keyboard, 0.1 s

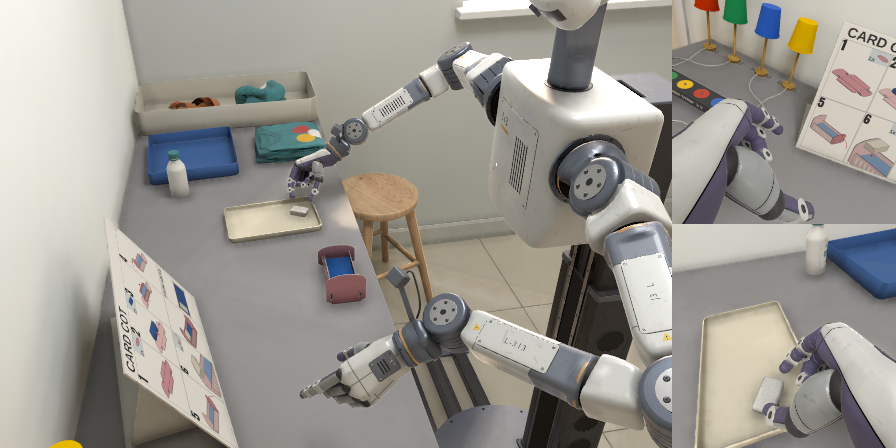R -107 865 1461, -22 77 -60, -94 0 34, 23, tips 15 20 125, 15 73 125, 6 43 75, -10 40 66, -21 39 59. L -30 754 712, -62 64 45, 59 1 81, 56, tips 15 2 124, 15 -95 126, 6 -44 74, -10 -40 66, -22 -39 59. Base. Camera 917, -1 55 84, 100 2 0

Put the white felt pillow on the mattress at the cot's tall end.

R> a2 f6 s5 q1 x1
